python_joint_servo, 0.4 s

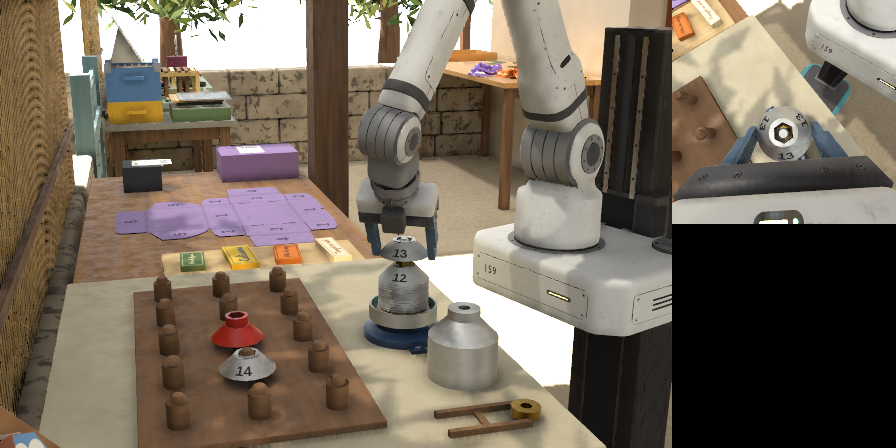R joints -10 21 124 -17 62 -19, 391 -3 131, -38 -33 -87, -65 76 0, 76. Torso joints 509. Camera 1128 961 511, -52 -81 -27, -84 54 -1
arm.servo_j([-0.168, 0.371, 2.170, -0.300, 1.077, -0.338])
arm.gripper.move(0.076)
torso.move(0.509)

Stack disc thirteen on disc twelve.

arm.servo_j([-0.168, 0.428, 2.182, -0.313, 1.010, -0.315])
arm.gripper.move(0.066)
